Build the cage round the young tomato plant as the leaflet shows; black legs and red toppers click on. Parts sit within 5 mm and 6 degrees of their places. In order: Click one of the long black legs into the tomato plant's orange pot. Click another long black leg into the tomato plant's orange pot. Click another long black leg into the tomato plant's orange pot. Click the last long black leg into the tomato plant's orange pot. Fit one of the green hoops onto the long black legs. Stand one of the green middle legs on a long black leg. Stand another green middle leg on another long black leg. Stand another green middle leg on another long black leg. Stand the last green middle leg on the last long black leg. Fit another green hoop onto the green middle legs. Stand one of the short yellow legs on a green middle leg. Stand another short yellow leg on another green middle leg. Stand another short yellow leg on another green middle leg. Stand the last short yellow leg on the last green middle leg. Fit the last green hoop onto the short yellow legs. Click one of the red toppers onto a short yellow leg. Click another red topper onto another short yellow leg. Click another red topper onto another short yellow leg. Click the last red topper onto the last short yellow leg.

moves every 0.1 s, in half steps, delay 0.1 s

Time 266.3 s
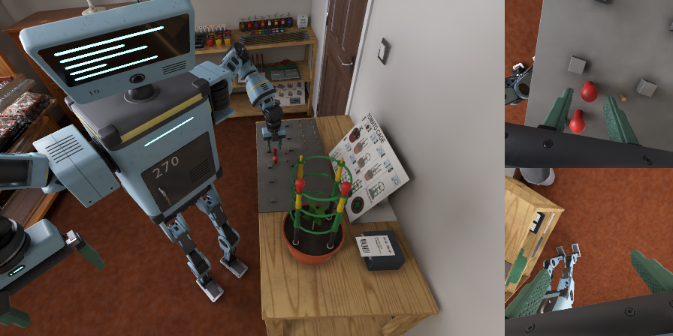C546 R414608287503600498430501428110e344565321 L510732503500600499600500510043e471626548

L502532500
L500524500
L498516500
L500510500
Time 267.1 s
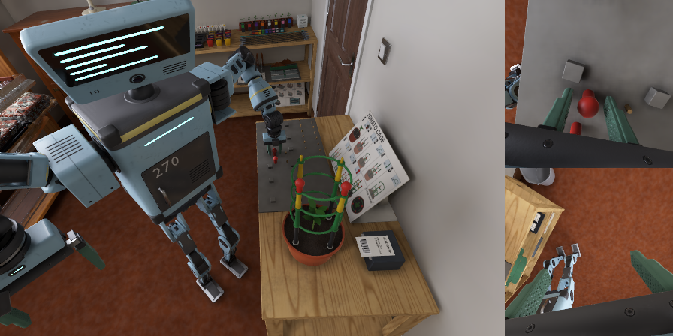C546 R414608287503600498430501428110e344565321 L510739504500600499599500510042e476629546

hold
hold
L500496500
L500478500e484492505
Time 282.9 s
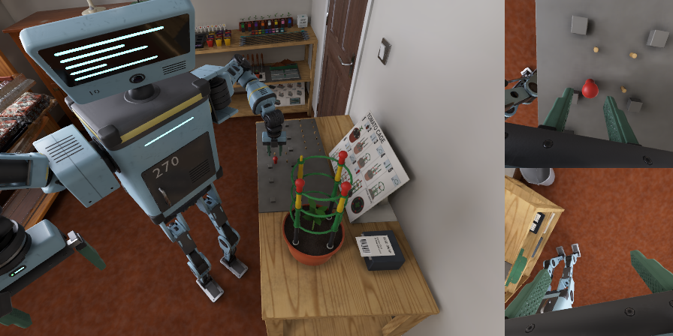C546 R414608287503600498430501428110e344565321 L510729489500600500600500493043e472638546

L504538500e529504494
L504536502502500500500e575462488
L502532504e600444480
L500528500e582458477
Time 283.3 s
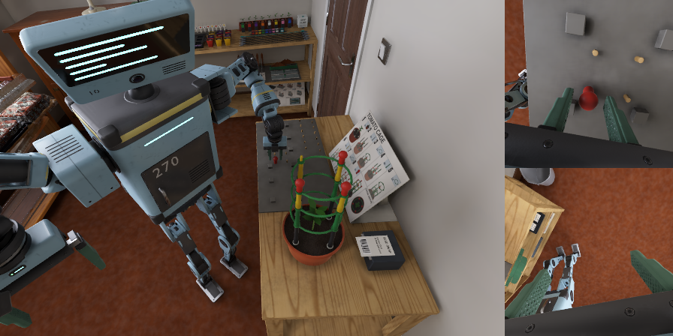C546 R414608287503600498430501428110e344565321 L510736489500600500600500492043e480636545

L500520498e552478482
L498510500e529488488
L498504500
L500502500
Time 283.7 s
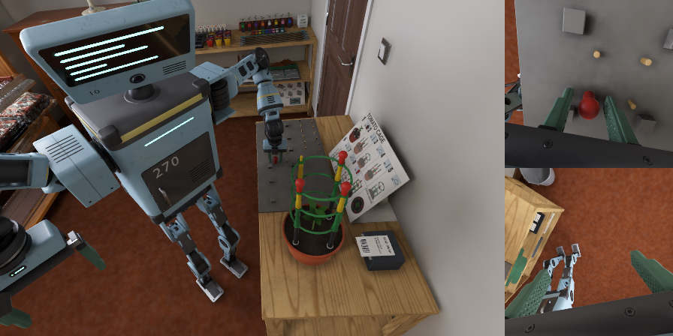C546 R414608287503600498430501428110e344565321 L510740489500600500600500493043e493629540

hold
L500500500500500500479
hold
hold
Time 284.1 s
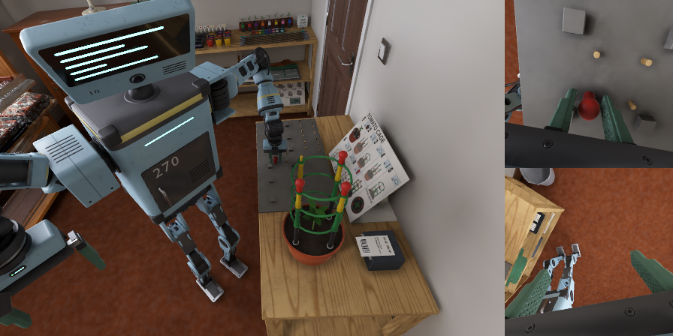C546 R414608287503600498430501428110e344565321 L510740489500600500600500493025e493629540

hold
L500498500
L500482500e492488505
L500458500e483474511
L502432496e477458512
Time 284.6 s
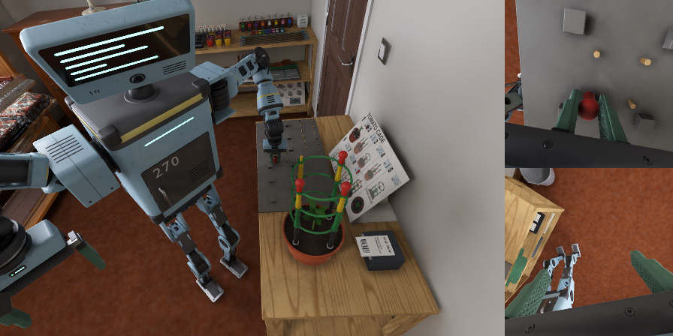C546 R414608287503600498430501428110e344565321 L510738489500600500600500493025e492628540

L507410487e467458513
L512402475
L517400463
L522404452
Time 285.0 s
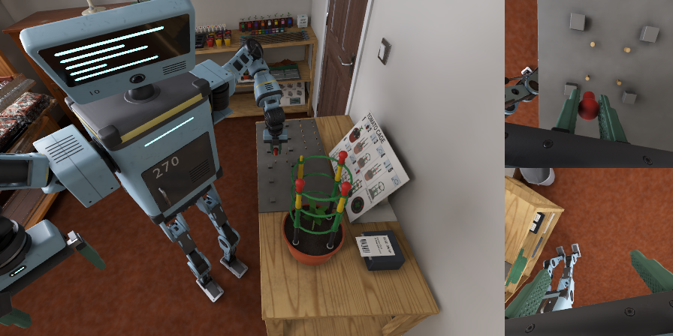C546 R414608287503600498430501428110e344565321 L511720486500600500600500493025e486620543

L525410442e518508495
L529414434e539518487
L532418430e558518475
L532422426e571516468
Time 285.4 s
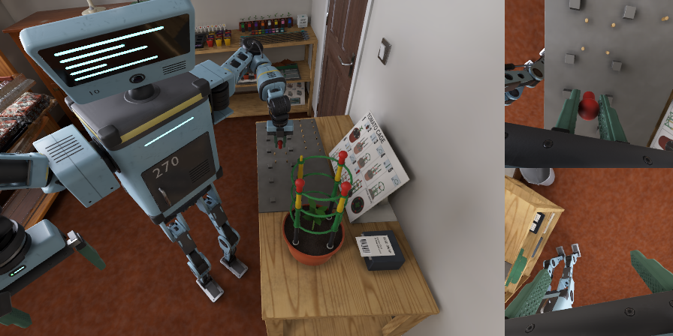C546 R414608287503600498430501428110e344565321 L516700474500600500600500493025e489621542

L532424424
L530424422
L529424420
L524424422
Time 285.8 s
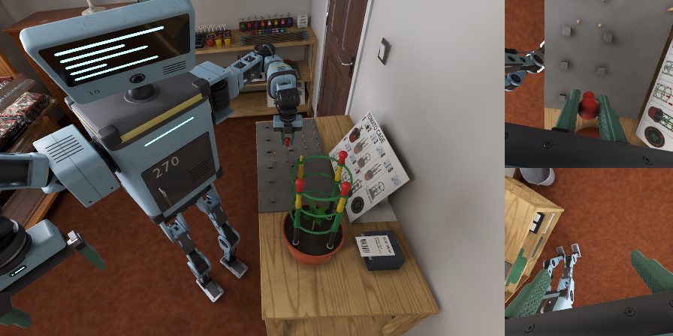C546 R414608287503600498430501428110e344565321 L523683458500600500600500493025e505623533

L520424421
L516424421
L515424419
L510424421e557470416
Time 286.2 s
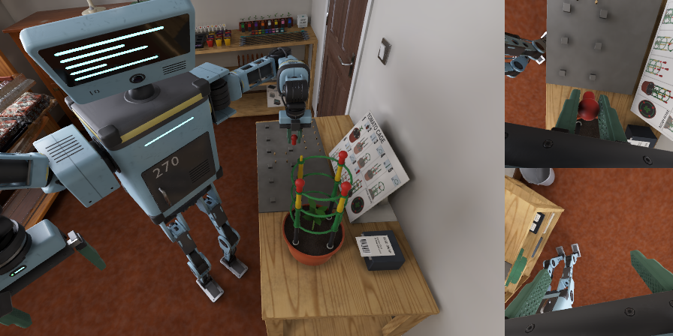C546 R414608287503600498430501428110e344565321 L527664438500600500600500493025e525621512

L507426420
L503424420
L499426420
L497426419
